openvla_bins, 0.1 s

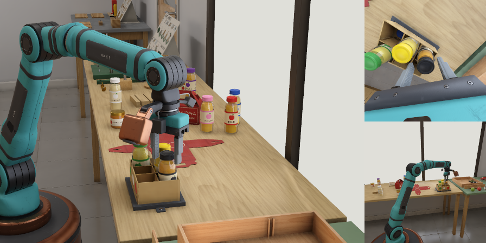R -41 92 1420, 0 95 31, 84 17 -52, 60. Base. Camera 656, 0 -95 -31

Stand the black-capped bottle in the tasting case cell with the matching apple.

128 128 128 128 128 128 140 128 128 128
